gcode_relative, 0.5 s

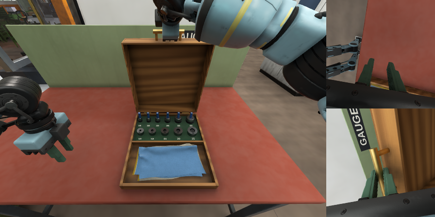R 697 -22 438, 87 0 -48, -48 0 -87, 14. L 370 312 160, -9 -1 -100, 100 2 -9, 29. Base. Head 0 41. Camera 175 0 518, 75 0 -66, 0 -100 0

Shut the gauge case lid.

T1 G91 G1 X-69.7 Y-0.2 Z-4.7 A0.2 B5.7 C-0.1 S0.0
